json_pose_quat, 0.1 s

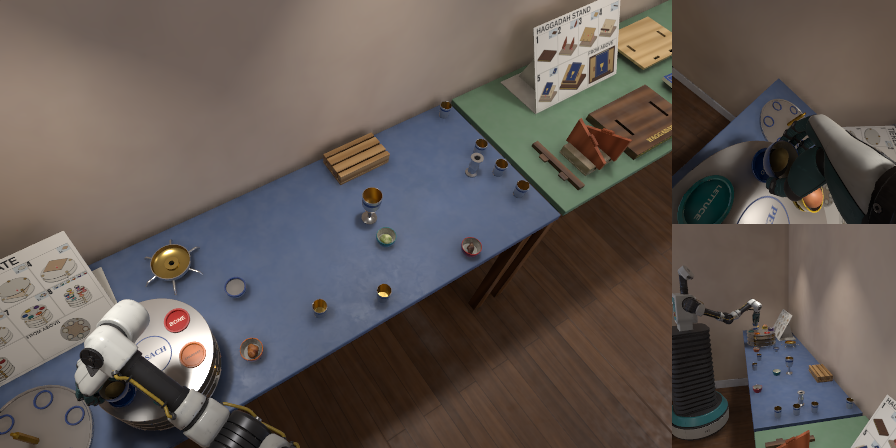R 633 -41 196, 1 0 -100, 27 96 0, 53, tips 16 12 124, 21 79 125, 3 80 126, -13 73 122, -27 75 109. Base. Camera 121 -127 1268, 31 -43 -85, -79 -61 2
{"arm": {"position": [0.633, -0.041, 0.196], "rotation": [0.004, 0.134, 0.991, -0.002], "gripper": 0.053, "thumb": [0.016, 0.012, 0.124], "index": [0.021, 0.079, 0.125], "middle": [0.003, 0.080, 0.126], "ring": [-0.013, 0.073, 0.122], "little": [-0.027, 0.075, 0.109]}, "base": [0.000, 0.000, 0.000]}

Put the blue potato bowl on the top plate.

{"arm": {"position": [0.632, -0.041, 0.192], "rotation": [0.000, 0.134, 0.991, 0.000], "gripper": 0.038, "thumb": [0.016, 0.030, 0.122], "index": [0.021, 0.068, 0.124], "middle": [0.004, 0.073, 0.124], "little": [-0.027, 0.076, 0.109]}}
